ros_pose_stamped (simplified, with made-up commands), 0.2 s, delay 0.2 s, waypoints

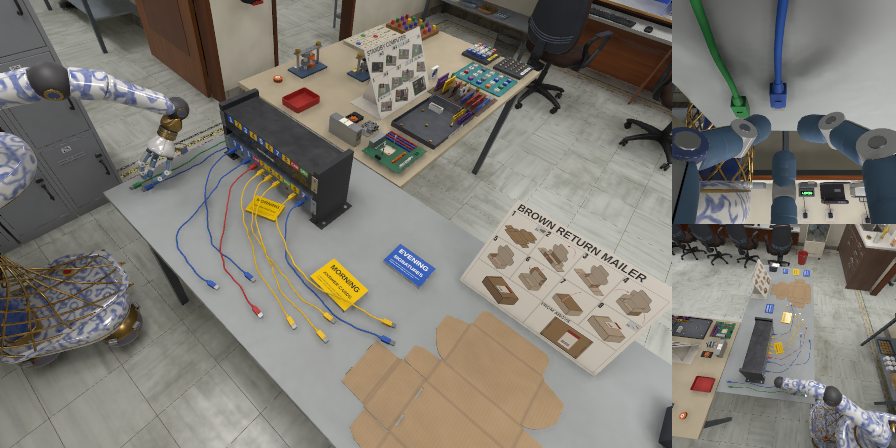R 457 -243 53, -64 -1 -77, -37 -87 32, 22, tips 0 -19 147, 17 10 147, -16 9 146. Base. Camera 149 -1274 944, 52 37 -77, 66 -75 8
pose: {position: {x: 0.4570, y: -0.2429, z: 0.0531}, orientation: {x: 0.909, y: -0.238, z: -0.329, w: 0.092}}
gripper: {position: 0.0221}
thumb: {thumb_x: 0.0000, thumb_y: -0.0192, thumb_z: 0.1468}
index: {index_x: 0.0165, index_y: 0.0100, index_z: 0.1466}
middle: {middle_x: -0.0161, middle_y: 0.0094, middle_z: 0.1464}
base: {forward: 0.0000, left: 0.0000, turn_left: 0.000}

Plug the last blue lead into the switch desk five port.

pose: {position: {x: 0.4494, y: -0.2412, z: 0.0449}, orientation: {x: 0.910, y: -0.238, z: -0.328, w: 0.092}}
gripper: {position: 0.0234}
thumb: {thumb_x: 0.0000, thumb_y: -0.0196, thumb_z: 0.1466}
index: {index_x: 0.0169, index_y: 0.0098, index_z: 0.1470}
middle: {middle_x: -0.0163, middle_y: 0.0100, middle_z: 0.1465}
base: {forward: 0.0000, left: -0.0001, turn_left: 0.000}
